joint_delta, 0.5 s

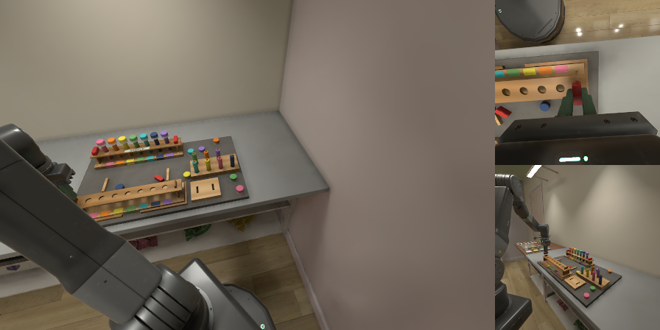R joints -13 38 81 0 60 46, 578 52 113, 0 0 -100, 55 83 0, 15. Torso joints 431. Base. Camera -113 -59 654, 48 -51 -71, -73 -68 0

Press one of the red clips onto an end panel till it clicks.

R501512507500481499492 B500500500
